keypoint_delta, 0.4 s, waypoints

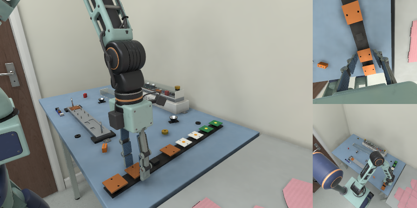R -68 321 414, 0 100 0, 68 0 -74, 60. Base. Camera 355, -2 34 94, 100 4 0

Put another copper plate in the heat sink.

R500500500516500481483499518
